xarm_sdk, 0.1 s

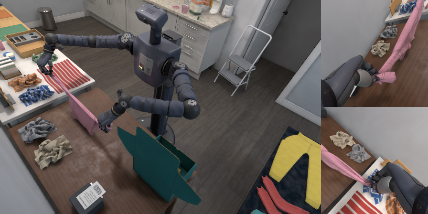R 571 -441 228, -3 9 -100, 97 24 -1, 0, tips 15 40 125, 22 53 126, 2 50 125, -13 47 121, -28 49 109. L 546 159 212, 0 -1 -100, -86 51 0, 0, tips 14 -41 125, 22 -52 126, 4 -50 127, -11 -43 120, -28 -49 110. Base. Camera 877 757 1057, -56 -43 -71, -69 72 11
right.set_servo_cartesian([570.7, -441.2, 228.3, -179.7, -5.5, 103.8])
right.set_gripper_position(0)
right.move_thumb(15.2, 39.7, 125.1)
right.move_index(22.0, 52.9, 126.4)
right.move_middle(1.7, 49.7, 124.6)
right.move_ring(-12.7, 46.9, 121.4)
right.move_little(-27.8, 49.3, 109.0)
left.set_servo_cartesian([546.3, 158.6, 212.5, -179.9, -0.6, -120.9])
left.set_gripper_position(0)
left.move_thumb(14.4, -40.6, 124.6)
left.move_index(22.3, -51.5, 126.1)
left.move_middle(4.1, -50.3, 127.0)
left.move_ring(-11.1, -43.0, 119.9)
left.move_little(-28.0, -49.2, 109.5)
base.move(0.0, 0.0, 0.0)

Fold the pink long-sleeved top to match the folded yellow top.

right.set_servo_cartesian([546.3, -438.9, 208.5, -179.7, -5.7, 104.9])
right.move_thumb(21.4, 84.2, 98.5)
right.move_index(18.4, 24.7, 112.8)
right.move_middle(4.9, 39.6, 118.6)
right.move_ring(-12.7, 47.4, 121.1)
right.move_little(-27.7, 49.3, 109.0)
left.set_servo_cartesian([521.2, 161.6, 190.5, -180.0, -1.2, -128.9])
left.move_thumb(21.0, -82.7, 98.6)
left.move_index(17.6, -24.4, 111.9)
left.move_middle(5.3, -35.5, 118.3)
left.move_ring(-11.2, -41.5, 118.6)
left.move_little(-27.9, -50.0, 109.5)
